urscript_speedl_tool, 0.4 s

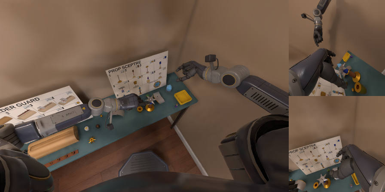R 176 438 405, -70 70 10, 14 1 99, 35, tips 15 13 125, 15 81 126, 6 44 74, -10 40 66, -21 39 60. L -28 584 303, 43 83 37, -87 48 -7, 72, tips 15 12 123, 15 -106 124, 6 -44 75, -10 -40 66, -21 -39 60. Base. Camera 1573, 0 85 53, 100 0 0

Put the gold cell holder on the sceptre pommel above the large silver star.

speedl(in_tool([0.000, 0.000, 0.000, 0.00, 0.00, 0.00]), a=5) # right
rq_move(162) # right
set_thumb([0.000, 0.000, 0.000]) # right
set_index([0.000, 0.000, 0.000]) # right
set_middle([0.000, 0.000, 0.000]) # right
set_ring([0.000, 0.000, 0.000]) # right
set_little([0.000, 0.000, 0.000]) # right
speedl(in_tool([-0.064, 0.072, 0.082, 0.01, 0.31, -2.15]), a=5) # left
rq_move(64) # left
set_thumb([0.000, 0.000, 0.000]) # left
set_index([0.000, 0.000, 0.000]) # left
set_middle([0.000, 0.000, 0.000]) # left
set_ring([0.000, 0.000, 0.000]) # left
set_little([0.000, 0.000, 0.000]) # left
set_base([0.000, 0.000, 0.000])
